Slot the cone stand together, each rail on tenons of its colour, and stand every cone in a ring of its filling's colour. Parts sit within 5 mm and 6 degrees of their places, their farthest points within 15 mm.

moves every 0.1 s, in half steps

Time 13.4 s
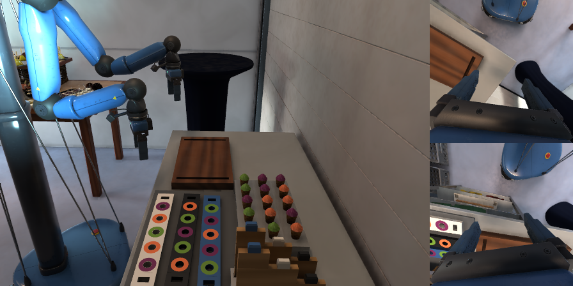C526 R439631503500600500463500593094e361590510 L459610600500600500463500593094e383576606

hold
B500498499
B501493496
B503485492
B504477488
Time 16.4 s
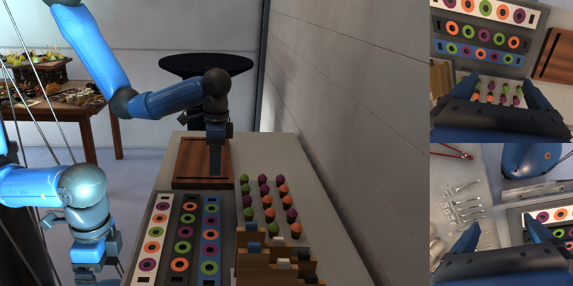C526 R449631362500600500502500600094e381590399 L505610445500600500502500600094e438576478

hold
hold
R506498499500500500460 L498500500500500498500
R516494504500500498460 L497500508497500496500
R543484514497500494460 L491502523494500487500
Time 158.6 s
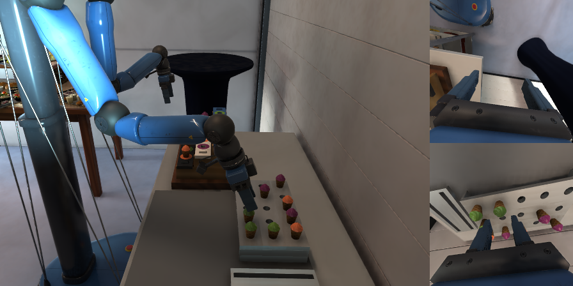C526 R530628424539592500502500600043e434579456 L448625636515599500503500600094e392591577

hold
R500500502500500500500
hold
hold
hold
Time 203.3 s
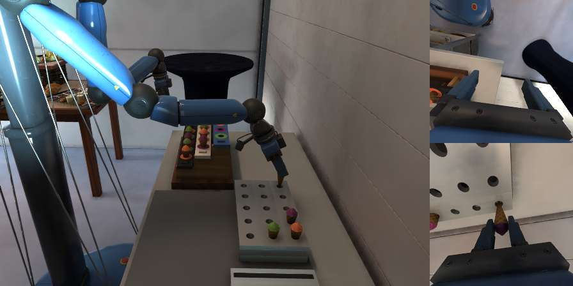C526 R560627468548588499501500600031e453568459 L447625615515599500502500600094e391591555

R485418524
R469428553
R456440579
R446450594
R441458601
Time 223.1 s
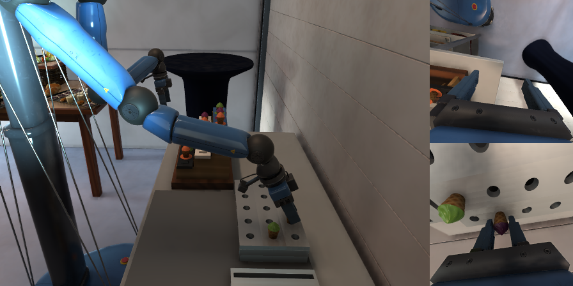C526 R560638423548588499501500600031e456564439 L447625615515599500502500600094e391591555

R500478500
R500456500
R498438502
R495428505
R489432523
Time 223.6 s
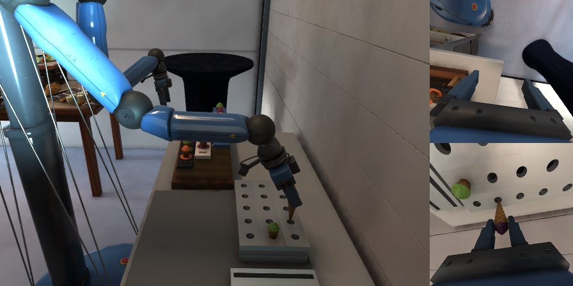C526 R559625424548588499501500600031e453567440 L447625615515599500502500600094e391591555

R476440549
R462450578
R456454595
R450458605
R448462608500500500500
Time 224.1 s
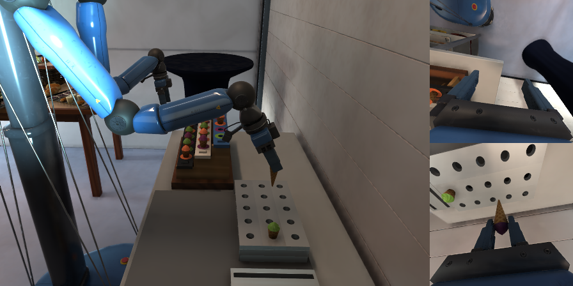C526 R547609448548588499502501600031e443576449 L447625615514599500502500600094e391591555

R448464608
R448466608
R448468608
R448468610
R448468610
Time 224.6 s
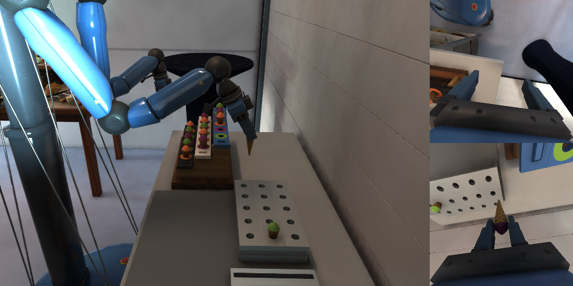C526 R533600477548588499502501600031e434581460 L447625615514599500502500600094e391591555

R448470610
R448472610
R448472610
R448476606
R448482604
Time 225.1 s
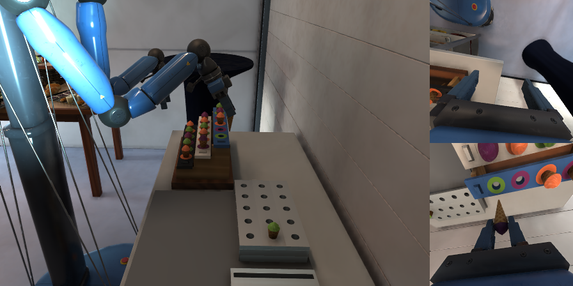C526 R518593507548588499502501600031e430580472 L447625615515599500502500600094e391591555

R457494587
R470508563500500500500
R483516536
R494516513
R500512502
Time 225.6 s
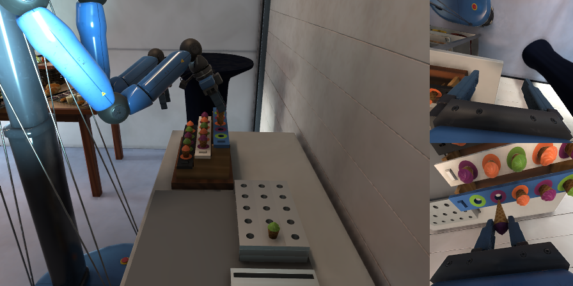C526 R512595520548588498502501600031e427580478 L447625615515599500502500600094e391591555

hold
hold
hold
R498502500500500502500
R500508500
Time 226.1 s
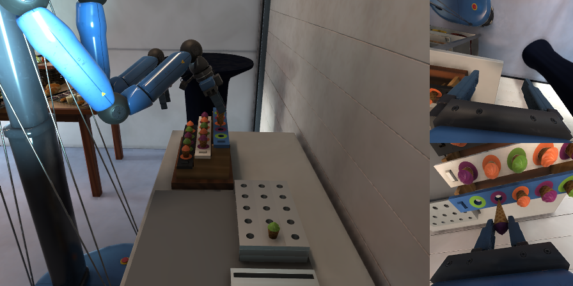C526 R512596520547588499502501600031e427580478 L447625615515599500502500600094e391591555

R502522498501500506500
R500536498501500508500
R500546498
R500550500
R500540500
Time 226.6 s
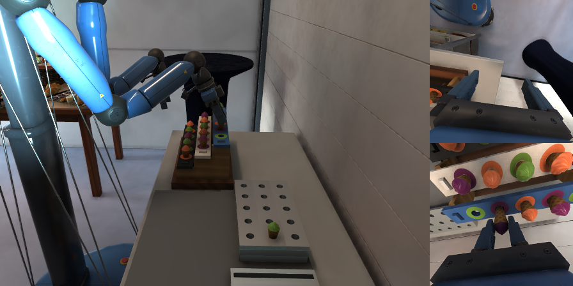C526 R513607519544590499502500600031e426581476 L447625615515599500502500600094e391591555

R498528500
R498516500
R500508500
hold
hold
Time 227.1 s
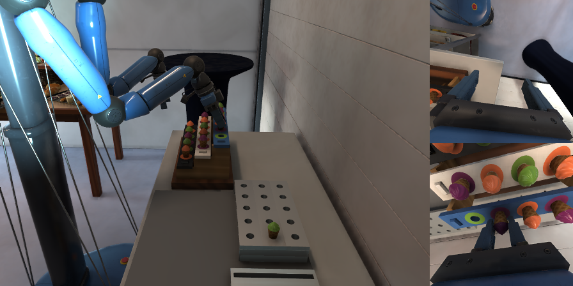C526 R513610519544590499502500600031e425582475 L446625615515599500502500600094e391591555

hold
R502500500
hold
hold
hold
R500500500
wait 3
R500500500500500500512
hold
hold
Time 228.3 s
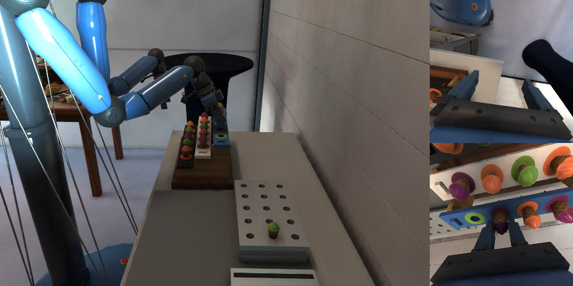C526 R513610519544590499502500600031e425582475 L447625615515599500502500600094e391591555

hold
hold
hold
R500498500
R500494500
R500484500
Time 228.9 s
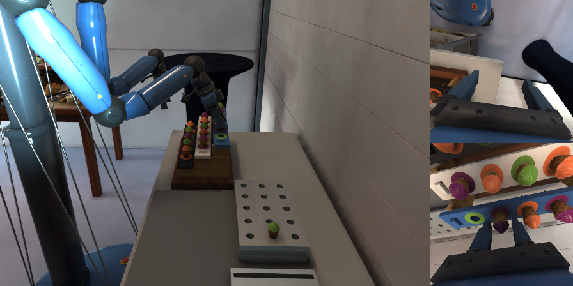C526 R513609519544590499502500600043e425582475 L447625615515599500502500600094e391591555

R502462500
R503444492
R508448467
R518466436
R526490407500500502500
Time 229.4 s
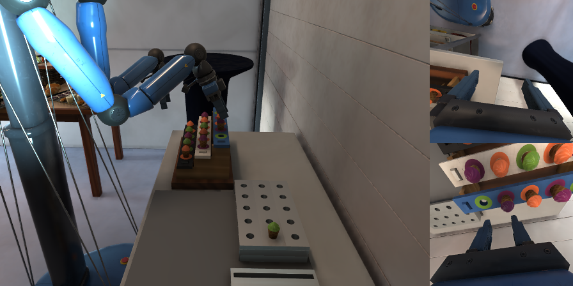C526 R515598512544590499502500600043e428581474 L447625615515599500502500600094e391591555

R531510385
R534520377500500502500
R536524378
R534530377500500502500
R534532379
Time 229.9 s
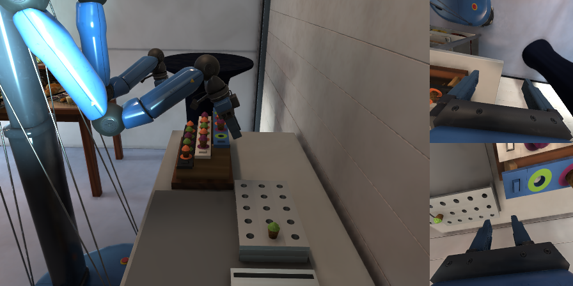C526 R524604479542591499501500600043e429583461 L447625615515599500502500600094e391591555

R534532379500500502500
R534534379
R534536379
R534536379498502502500
R534536379
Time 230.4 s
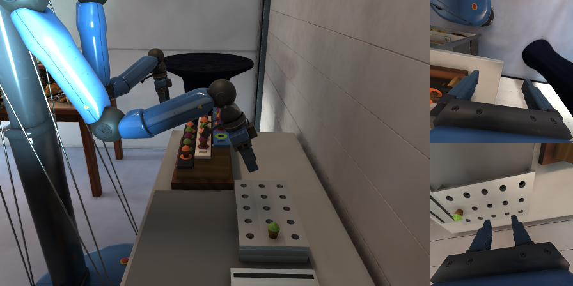C526 R533612449541591500501500600043e433582450 L447625615515599500502500600094e391591555

R533536381500500502500
R533538383
R533538387
R526536405
R522532426
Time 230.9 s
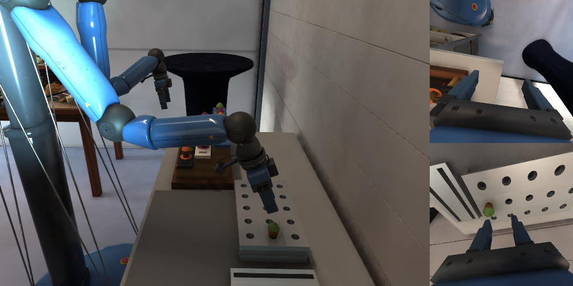C526 R542624415539592500501500600043e442575437 L447625615515599500502500600094e391591555

R513524459
R504514486
hold
R500500500
R500498500500500502500
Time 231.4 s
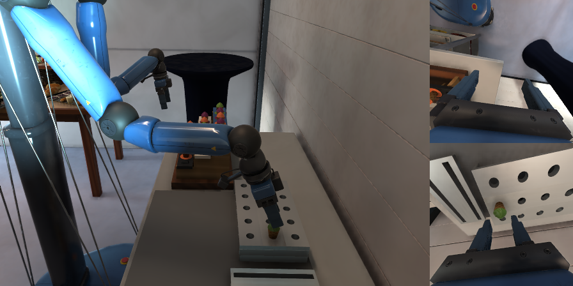C526 R544628409540592499501500600043e445573434 L447625615515599500502500600094e391591555

hold
hold
R502506500
R502512500
R502526502
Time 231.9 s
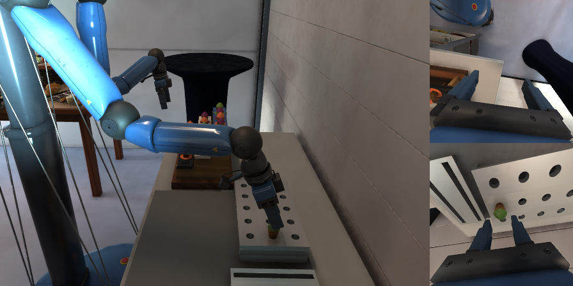C526 R544629409539592499501500600043e445572434 L447625615515599500502500600094e391591555

R502538500
R500538500
R500528500
R500518500
R500508500
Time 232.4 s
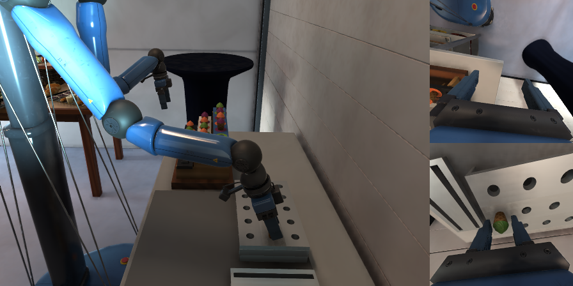C526 R545638409539592499501500600043e447571434 L447625615515599500502500600094e391591555

hold
hold
R498500500500500500490
hold
R500500500
hold
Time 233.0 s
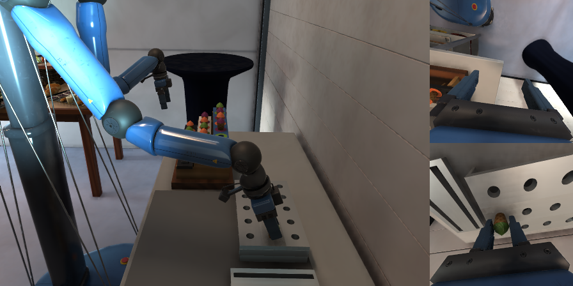C526 R544638409539592499501500600034e447571434 L447625615515599500502500600094e391591555

hold
hold
R500498500500500500497
hold
R500496502
R500492502
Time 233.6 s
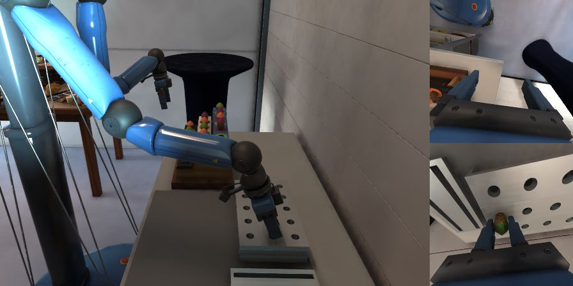C526 R544638409539592499501500600031e447571434 L447625615515599500502500600094e391591555

R498476500
R498452500
R500430502
R497416510
R490416531
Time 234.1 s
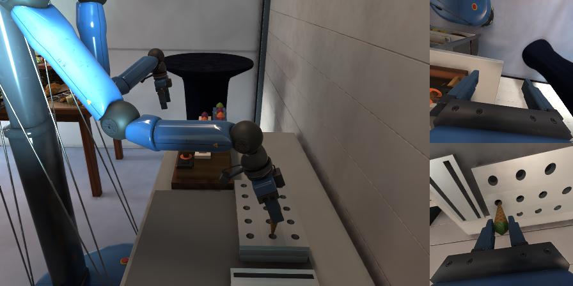C526 R544623410539592499501500600031e445572435 L447625615515599500502500600094e391591555

R480426564
R470440593
R464448608
R461456616500500500500
R460460620
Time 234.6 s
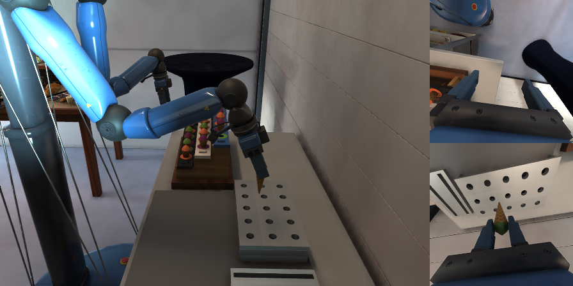C526 R536607434539592499502501600031e438579445 L447625615514599500502500600094e391591555

R460464620
R460468620
R460470622
R460472622
R460472622
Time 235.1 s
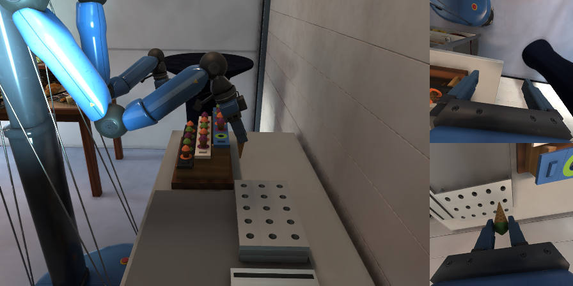C526 R525597467539592499502501600031e432582458 L447625615514599500502500600094e391591555

R460474622
R460478620
R461482618
R467494601
R476510574
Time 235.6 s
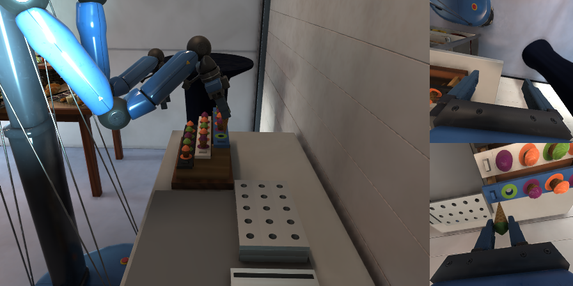C526 R515592497539592499502501600031e430581470 L447625615515599500502500600094e391591555

R486518545
R494518517
R498512502
hold
R500500498
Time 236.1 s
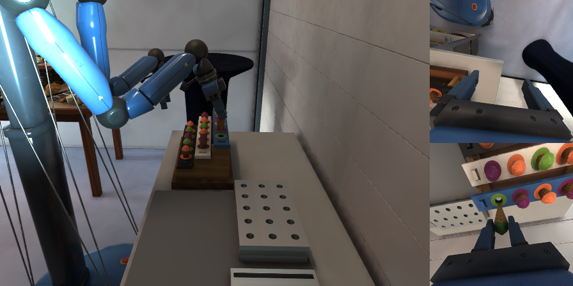C526 R512596505539592499502500600031e429581472 L447625615515599500502500600094e391591555

hold
hold
R500502500
R500508500
R498524500
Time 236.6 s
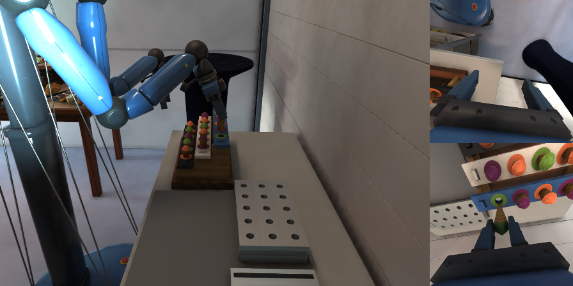C526 R512597505539592499502500600031e428581471 L447625615515599500502500600094e391591555

R498536500
R498544500
R500548500
R500538500
R498526500
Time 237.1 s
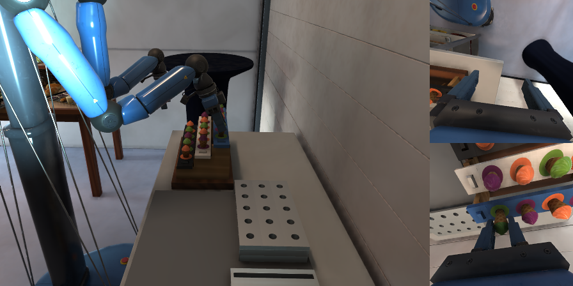C526 R512608505539592499502500600031e425583469 L447625615515599500502500600094e391591555

R498514500
R500506500
hold
R500500500
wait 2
R500500500500500500512
hold
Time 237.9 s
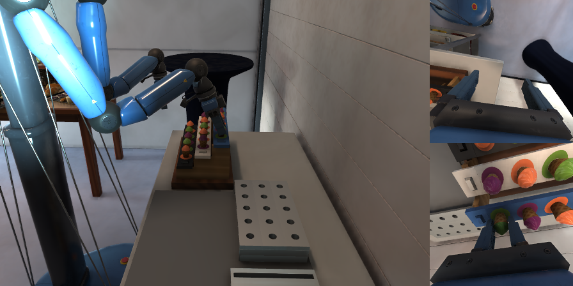C526 R512610505539592499502500600031e424584469 L447625615515599500502500600094e391591555

hold
hold
hold
hold
R500496500
R500490500
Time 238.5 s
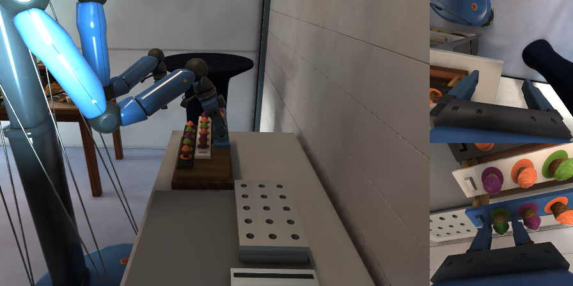C526 R512610505539592499502500600043e424584469 L447625615515599500502500600094e391591555

R500474500
R500456500
R489452493
R469464478
R447482459
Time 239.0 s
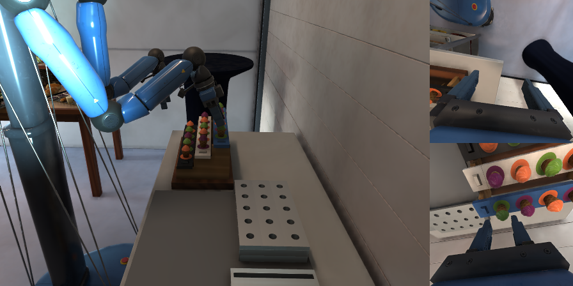C526 R509601503539592499501500600043e424584469 L447625615514599500502500600094e391591555

R426496444
R415506437
R412510434
R417512439
R428512446
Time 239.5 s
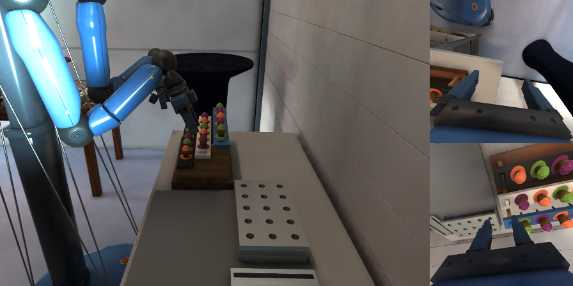C526 R489601488539592499501500600043e404590457 L447625615515599500502500600094e391591555

R447508461
R470504480
R489502491
hold
R500500500
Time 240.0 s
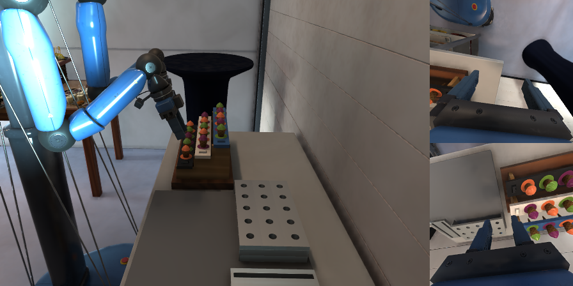C526 R479603480539592499501500600043e395591452 L447625615515599500502500600094e391591555

hold
hold
hold
hold
hold
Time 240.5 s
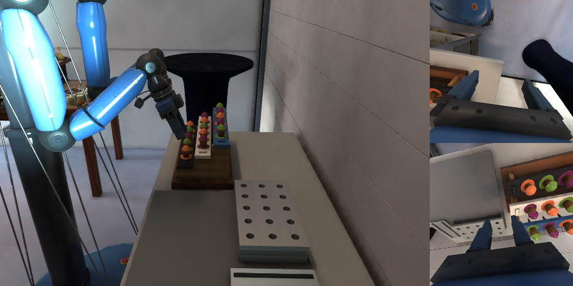C526 R479603481539592499502500600043e395591453 L447625615515599500502500600094e391591555

hold
hold
hold
hold
hold
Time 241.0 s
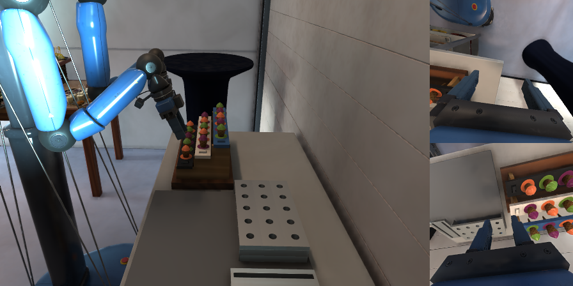C526 R479603481539592499502500600043e395591453 L447625615515599500502500600094e391591555

done
